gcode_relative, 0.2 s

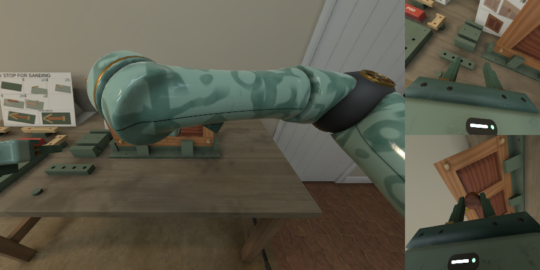R 535 58 288, 91 -2 -42, -41 16 -90, 34. L 490 442 173, 78 17 -61, 21 -98 -1, 52. Base. Head 0 36. Camera 212 0 428, 81 0 -59, 0 -100 0

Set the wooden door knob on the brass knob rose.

T1 G91 G1 X4.8 Y29.8 Z5.1 A-12.4 B-7.3 C5.3 S23.6
